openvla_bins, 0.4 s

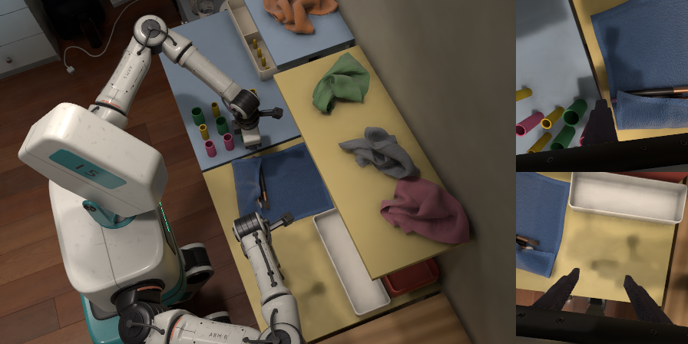R 37 231 1460, 21 41 89, 34 82 -46, 90. L -17 -81 1704, 6 37 93, 20 90 -38, 0. Base. Camera 1515, -9 -47 -88

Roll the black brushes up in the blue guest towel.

128 128 128 128 128 128 179 127 141 151 122 130 128 0 128 128 128
